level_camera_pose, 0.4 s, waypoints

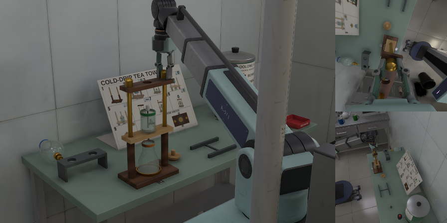R -11 412 1577, 1 100 0, 84 -1 -55, 27. Base. Camera 791, 0 33 94, 100 0 0
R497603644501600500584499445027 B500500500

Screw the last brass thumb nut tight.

R497603644501600500486500401000
